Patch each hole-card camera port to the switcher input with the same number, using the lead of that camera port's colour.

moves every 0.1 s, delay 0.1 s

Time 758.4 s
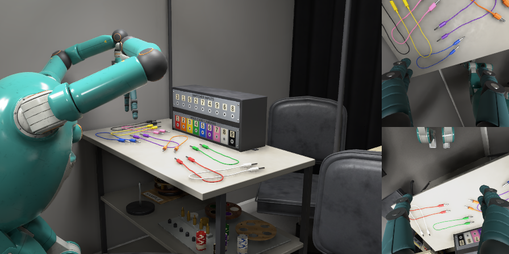C513 R445573612499600499473500596126t500425646i512574647m488574647e471524543 L421565702500600500526500403126t500575645i512426647m488426647e352533711

hold
B504498501
B514492503
B527484505
B538477507
B546473508
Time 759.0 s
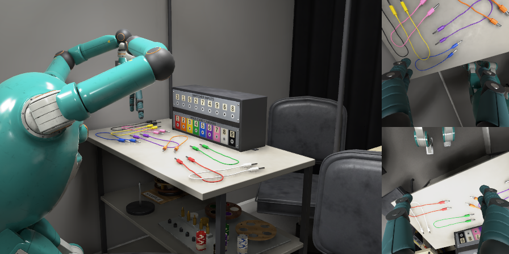C513 R453573610500600499472501596126t500425646i512574647m488574647e477524542 L428565701501600500527500404126t500575645i512426647m488426647e357533710

B549472509
B547473509
B540476508
B530482506
B517490503
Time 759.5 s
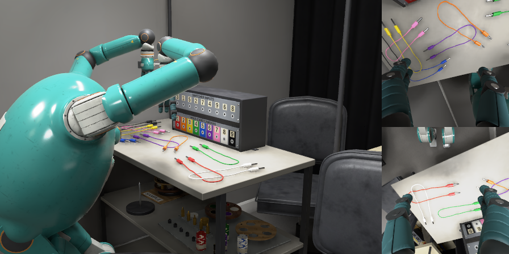C513 R480573606499600499469500595126t500425646i512574647m488574647e506524538 L453565696500600500530500405126t500575645i512426647m488426647e381533702

hold
hold
hold
hold
hold
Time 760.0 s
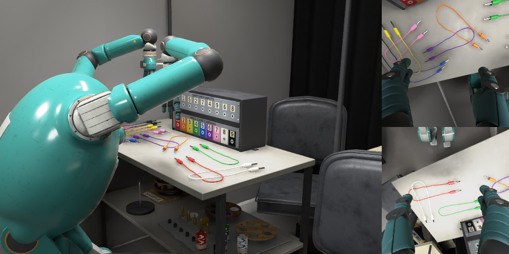C513 R482573606500600499469500595126t500425646i512574647m488574647e511524538 L454565695500600500531500405126t500575645i512426647m488426647e385533701

hold
hold
hold
L502500499499500499500
L505500495496499496500
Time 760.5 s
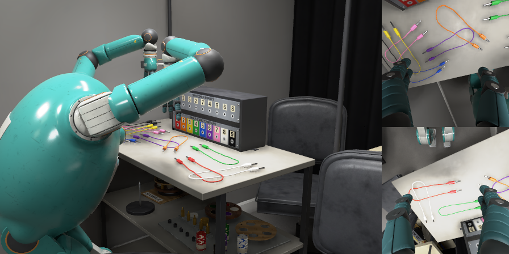C513 R482573606500600499469500595126t500425646i512574647m488574647e511524538 L455565695500600500530500405126t500575645i512426647m488426647e385533701

L510498488492497492500
L517495482487494488500
L523491476482492484500
L527484473477490481500
L529475472473488479500e487508500
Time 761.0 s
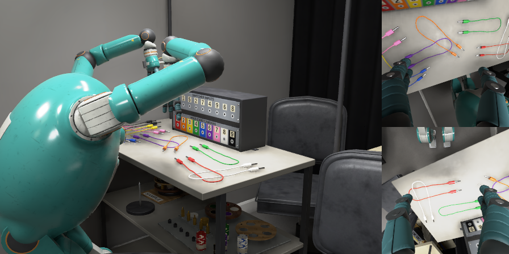C513 R482573606499600499469500595126t500425646i512574647m488574647e511524538 L462563687518597481536476410126t500575645i512426647m488426647e382533701

L530466474469485478500e487512501
L529457479467484478500
L525453487467484480500
L520452495467485483500
L516455502470487486500
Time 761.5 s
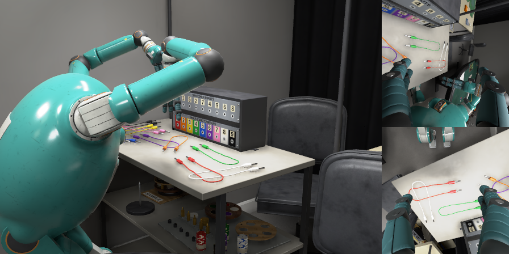C513 R482573606499600499469500595126t500425646i512574647m488574647e511524538 L479542674560559447535420451126t500575645i512426647m488426647e376538701

L511462506475489488500e494511501
L507472507481492491500
L504483506488495495500
L502493503494498498500
hold
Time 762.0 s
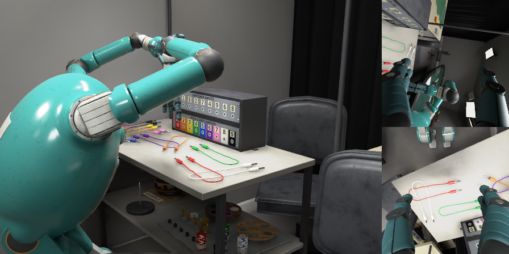C513 R482573606500600499469500595126t500425646i512574647m488574647e511524538 L485523676578522442523403495126t500575645i512426647m488426647e372542701

hold
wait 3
L500499499
L501497498498499499500
L502495497496499499500
L503493497494500498500
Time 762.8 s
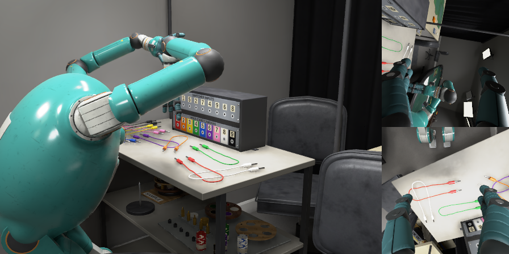C513 R482573606499600499469500595126t500425646i512574647m488574647e511524538 L485522676579519442522402498126t500575645i512426647m488426647e372542701

L504491496492500497500
L505488495489500497500e504505502
L505486495487500497500e506507503
L506484495486500497500e505507503
L507483495484499497500e505504502
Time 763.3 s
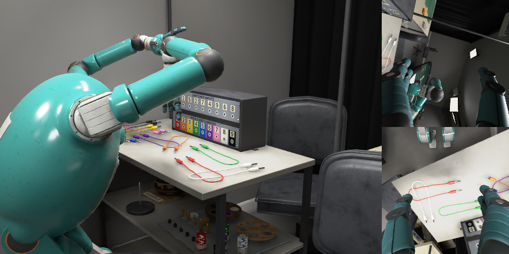C513 R482573606500600499469500595126t500425646i512574647m488574647e511524538 L488515673580503440517403517126t500575645i512426647m488426647e374544702

L508482496482499497500e506504502
L508481498480499498500e507507503
L509480500479499499500e507506503
L510482502477499500500e508506503
L512484503475499501500e509506503
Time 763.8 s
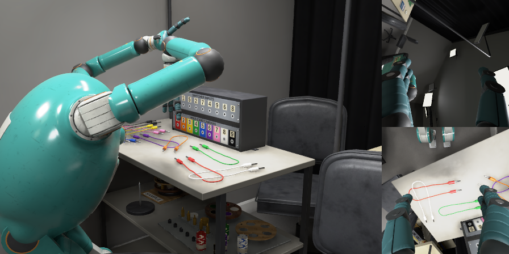C513 R482573606500600499469500595126t500425646i512574647m488574647e511524538 L493504672581479445514415552126t500575645i512426647m488426647e377547703

L513485505474499502500e510506503
L514489506474498504500e511506503
L516492507473498505500e511505503
L518497508473499507500e512504503
L520503507473499510500
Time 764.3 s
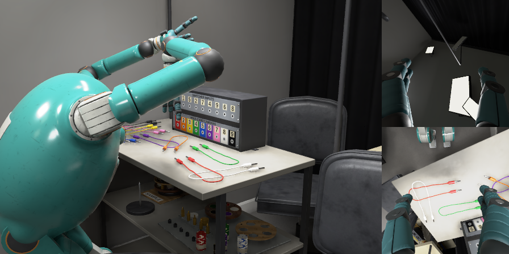C513 R482573606500600499469500595126t500425646i512574647m488574647e511524538 L500498675584462460516448584126t500575645i512426647m488426647e383550705

L520508506472498512500
L521514505473498514500
L521520503474498516500e512501502
L521525499475499518500e514501502
L519531496476499520500e512497501
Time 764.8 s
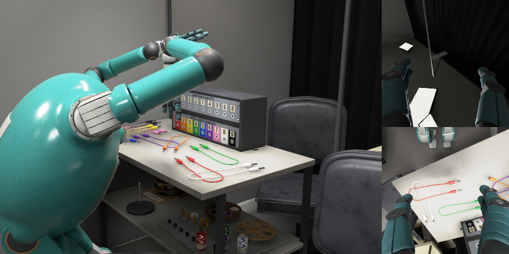C513 R482573606500600499469501595126t500425646i512574647m488574647e511524538 L513505679594471483520506598126t500575645i512426647m488426647e390551706

L516536492478498521500e512494500
L513540490480498523500e512494500
L509542488482498525500e511493500
L503544487485497526500e510490499
L496545489489496527500e508487498
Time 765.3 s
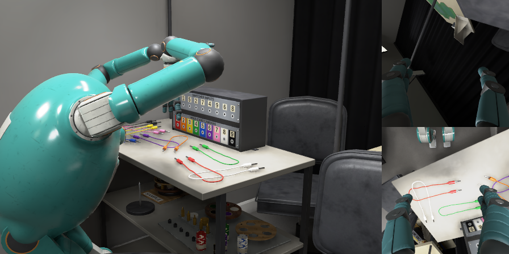C513 R482573606500600499469501595126t500425646i512574647m488574647e511524538 L520528674599509491504548588126t500575645i512426647m488426647e397549706

L490544493492495528500
L483543496496495528500
L476540501499494528500e500485497
L470536505501494528500e498483496
L465531508502495528500e496486497
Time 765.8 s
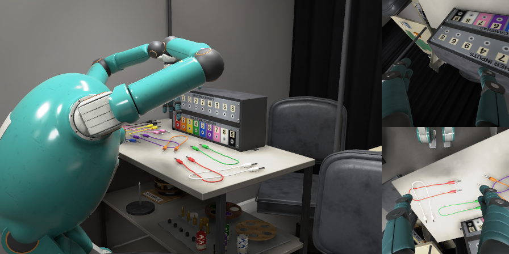C513 R482573606499600499469501595126t500425646i512574647m488574647e511524538 L511552671582558498468549581126t500575645i512426647m488426647e399541705

L460527510502496527500e494489497
L457522510502497526500e493489496
L456517509501498525500e492490496
L456512507500498523500e492492497
L458509506500499521500
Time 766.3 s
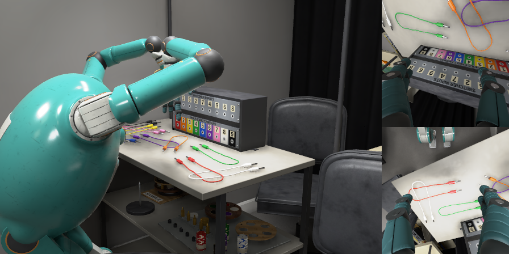C513 R482573606499600499469500595126t500425646i512574647m488574647e511524538 L487566676545589504445524580126t500575645i512426647m488426647e395534703

L460507504499499519500
L463504503499500517500
L466502502498501515500
L470501501498501514500e495499499
L475500500498500512500e498503501
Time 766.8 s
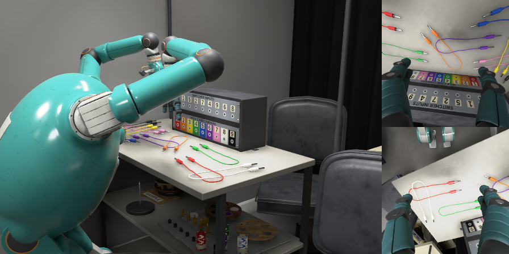C513 R482573606499600499469500595126t500425646i512574647m488574647e511524538 L465568678515599503440507580126t500575645i512426647m488426647e389530701

L480499500498501509500e498503501
L484499500499501507500
L488499500499500505500
L493500500499500503500
hold
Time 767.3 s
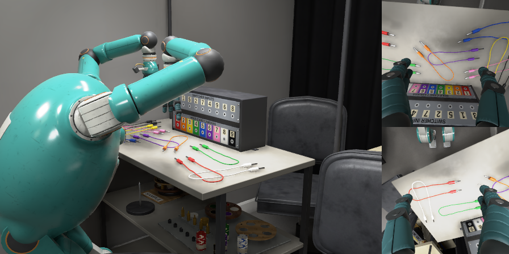C513 R482573606500600499469500595126t500425646i512574647m488574647e511524538 L456568678501600500440500580126t500575645i512426647m488426647e387531700

hold
R502499497500499500500 L502500499t500497500i500503500m500503500
R505497493500498499500 L504500499500498500500t500488500i500512500m500512500
R513492484501495498500 L508500499500495500500t500488500i500512500m500512500
R520487474502492498500 L512500498500493500500t500490500i500511500m500511500
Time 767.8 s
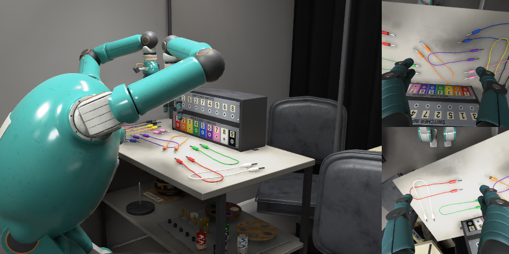C513 R483572604500600499468501595126t500425646i512574647m488574647e512524536 L456568678500600500440500580122t500570646i512431647m488431647e388531701

R525483464502490497500 L517500497501490500500t500493500i500511500m500511500
R527482459502489496500 L520500496501487499500t500494500i500511500m500511500
R525481457502488496500e501497451 L520500496501485499500t500495500i500511500m500511500
R522480455502488497500 L519500497500485500500t500494500i500511500m500511500
R519480454502488497500 L519500497500486500500t500493500i500511500m500511500
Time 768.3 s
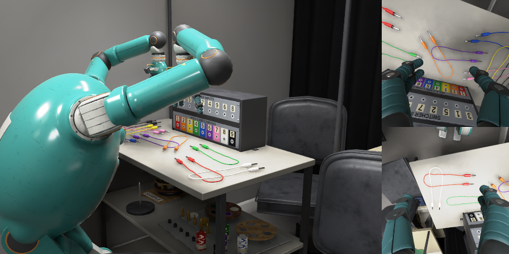C513 R498562583506600505448499585126t500425646i512574647m488574647e515524514 L466568676501600501423500563088t500556646i512451647m488451647e399534703

R518481454502488496500e487493447 L520500497501486500500t500492500i500511500m500511500
R515481454502489496500e482492446 L520500497501485499500t500491500i500512500m500512500
R511480452502489496500e481499449 L519500497501485499500t500491500i500512500m500512500
R508481451502488496500e480505452 L519501497501485500500t500491500i500512500m500512500
R507480451502488496500e476505453 L520500496501486500500t500491500i500512500m500512500
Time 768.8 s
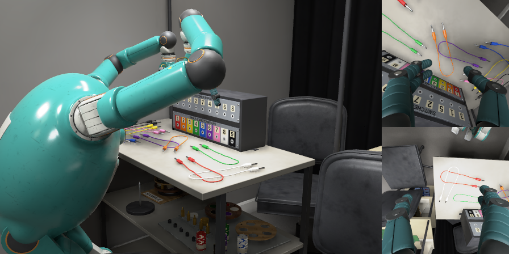C513 R506551557511599512430499572126t500425646i512574647m488574647e508523484 L477568675501600502408500539058t500544646i512468647m488468647e413537704

R505481450502488496500 L520501496501486500500t500489499i500506499m500506499
R501481449502488497500 L520503497501485499500t500488499i500505499m500505499e517498496
R498481448502488497500 L519509497501485499500t500488500i500503500m500503500e514497496
R496480447502488496500 L519516497501486500500t500498500i500503500m500503500e513502497
R494481446501488496500 L520522497501486500500t500489496i500511497m500511497
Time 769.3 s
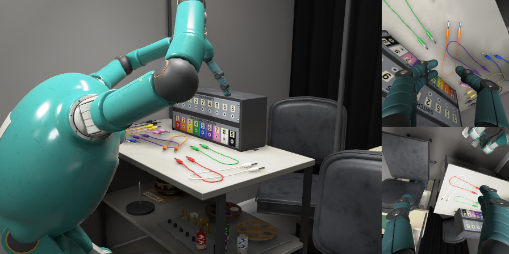C513 R507541529514597521416501554126t500425646i512574647m488574647e491526459 L488571673500600504401500512032t500527646i512478647m488478647e424538702

R492482448501488496500 L519523498501486499500t500497500i500501500m500501500
R492485459501491497500 L515520498500489500500t500488497i500506498m500506498
R493490471501494498500 L510514498500493500500t500501502i500495502m500495502
R494492477500495499500 L508512499501494500500t500501501i500496501m500496501
R494492477501495499500 L508511499501494500500
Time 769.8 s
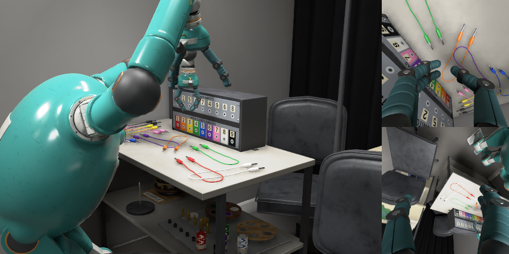C513 R503533507515595526408504539126t500425646i512574647m488574647e472530445 L496581672499600505400499492021t500520644i512482646m488482646e431542701

R493492474501494499500e474498491 L510512499500493500500
R490490467501493498500e459493490 L514518498500490499500
R488488466501493497500e455490492 L517524497501487500500
R491491476501495498500e468493496 L519527497501485500500
R496496488e484496499 L520526497501486500500
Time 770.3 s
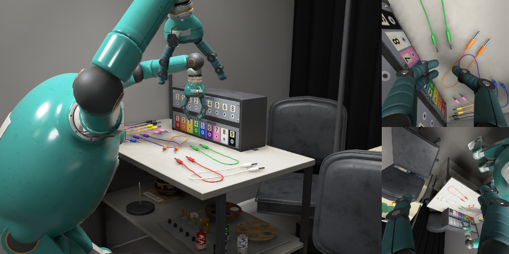C513 R499527493515594530404506529126t500425646i512574647m488574647e455528440 L503589671498600505403499475025t500522645i512479646m488479646e437545699

Re495499500 L519527498501487500500
L516525498501488499500
L510523499500492500500
L506519499500496500500
R500500500 L503513499
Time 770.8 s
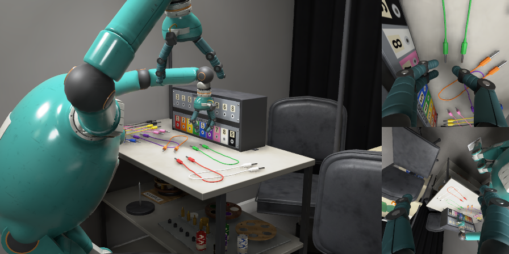C513 R498526490515594531404506527126t500425646i512574647m488574647e451527440 L512604670496600506412499453025t500522645i512479646m488479646e445552695

L501506500
hold
hold
L500504498
L502509495
L504513491
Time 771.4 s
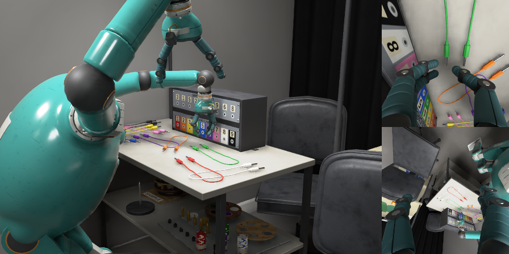C513 R498526490515594531404506527126t500425646i512574647m488574647e451527440 L512607669496600506412500453025t500522645i512479646m488479646e446554695

L505514488
L506515487500501500500
L505515489
L503514494
L501511498
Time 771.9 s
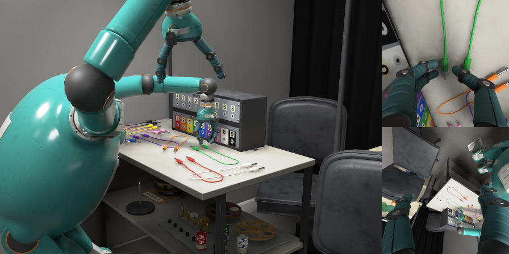C513 R498526490515594531404506527126t500425646i512574647m488574647e451527440 L515615663496600506411499454025t500522645i512479646m488479646e450558693

hold
L500501500
L500500500
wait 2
L500501500
L500502500
L500503500
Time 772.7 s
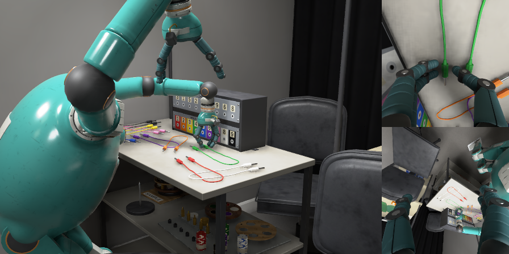C513 R498526490515594531404506527126t500425646i512574647m488574647e451527440 L515618663496600506411499454025t500522645i512479646m488479646e450559692

hold
L500502500
L500503500
L500503500
L500500500
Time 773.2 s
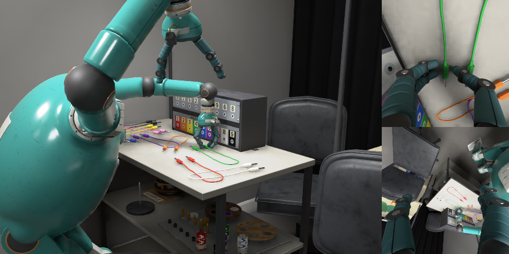C513 R498526490515594531404506527126t500425646i512574647m488574647e451527440 L515619663497600506411500454025t500522645i512480646m488479646e450560692

Li500499501
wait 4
L499501500501501499500
L498501501t500497500i500503500m500504500
Lt500496500i500505500m500505500
hold
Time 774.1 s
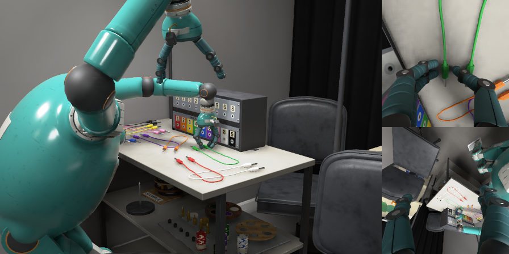C513 R498526490515594531404506527126t500425646i512574647m488574647e451527440 L515619663498600506411501454025t500522645i512479647m488479646e449560693

L500501500t500496500i500505500m500505500
Lt500496500i500505500m500505500
Lt500496500i500505500m500505500
Lt500496500i500505500m500505500
Lt500501500i500505500m500500499
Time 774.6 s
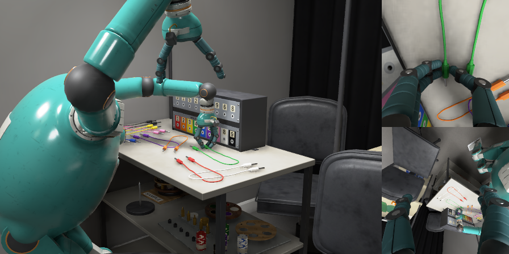C513 R498526490515594531404506527126t500425646i512574647m488574647e451527440 L515619663498600507411501454012t500515645i512485647m488487647e449560693

Lt500490496i500508497m500508497
Lt500478489i500517492m500517492
Lt500469482i500523488m500524488
L500501500
Li500523488
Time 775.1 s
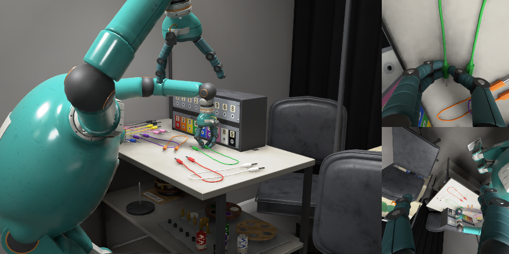C513 R498526490515594531404506527126t500425646i512574647m488574647e451527440 L515619663497600507411501454006t500512644i512488646m488489646e449560693

Lm500524488
hold
hold
L500497500
L500491500
L499480502500501500500t500477488i500519491m500520491
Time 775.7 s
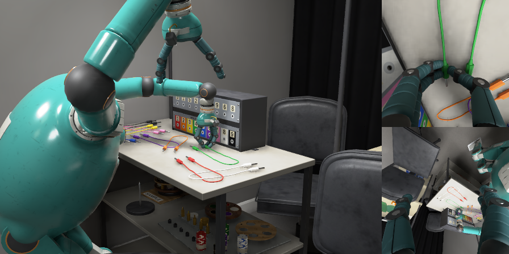C513 R498526490515594531404506527126t500425646i512574647m488574647e451527440 L515618663497600507411500454006t500512644i512488646m488489646e449560693

L497472505500504500500t500481491i500516493m500517493
L491468511500510500500t500481490
L485470517500518501500
L481477523500526501500
L477487526500532500500
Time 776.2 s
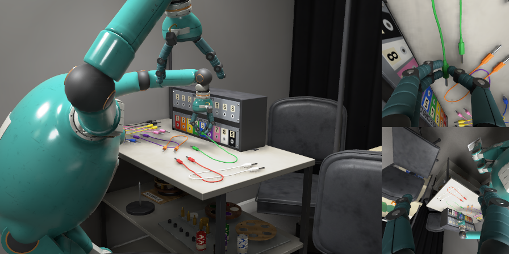C513 R498526490515594531404506527126t500425646i512574647m488574647e451527440 L510604669499600507403500474006t500512644i512488646m488489646e445553696

L475495527500535500500t500479489i500518492m500518492
L476499528500536501500
L477501529500536501500t500476487i500520490m500520490e466491512
L478504529501536501500t500473484i500522488m500522488e465490509
L479512530501536501500t500472484i500523488m500524488
